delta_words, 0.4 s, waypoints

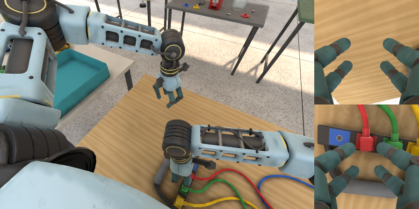R 96 527 117, 22 97 -12, -34 -4 -94, 27, tips 19 -22 130, 19 21 131, -19 19 131, -19 -19 130. L 40 427 364, 1 100 0, 62 0 -78, 41, tips 18 29 131, 19 -29 131, -19 -29 131, -19 28 131. Base. Camera 588, 0 79 62, 100 0 0

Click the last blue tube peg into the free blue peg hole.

R right 44 up 49 away 4 tipaway 5 cw 23 tipright 1 close 1t500502501i500500500m500501500r500499501 L away 1 close 1t500500500i500500500m500499500r500500500 B500500500
